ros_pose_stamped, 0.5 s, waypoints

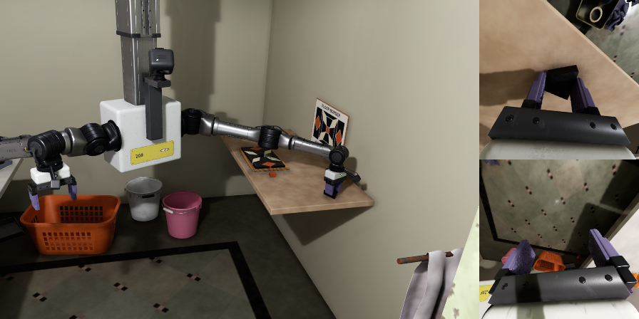R 379 -493 1047, 0 0 -100, 0 -100 0, 94. L 612 620 847, 0 0 -100, -3 -100 0, 45. Base. Camera 1489 -775 1636, -68 62 -39, 66 75 6
right_pose: {position: {x: 0.3786, y: -0.4927, z: 1.0466}, orientation: {x: 1.000, y: 0.001, z: 0.000, w: 0.001}}
right_gripper: {position: 0.0940}
left_pose: {position: {x: 0.6122, y: 0.6202, z: 0.8474}, orientation: {x: 1.000, y: -0.017, z: 0.000, w: 0.002}}
left_gripper: {position: 0.0446}
base: {forward: 0.0000, left: 0.0000, turn_left: 0.000}

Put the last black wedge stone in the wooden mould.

right_pose: {position: {x: 0.3786, y: -0.4925, z: 1.0466}, orientation: {x: 1.000, y: 0.001, z: 0.000, w: 0.001}}
left_pose: {position: {x: 0.6096, y: 0.6206, z: 0.8684}, orientation: {x: 1.000, y: -0.001, z: 0.000, w: 0.002}}
left_gripper: {position: 0.0351}
base: {forward: -0.0001, left: 0.0000, turn_left: 0.000}
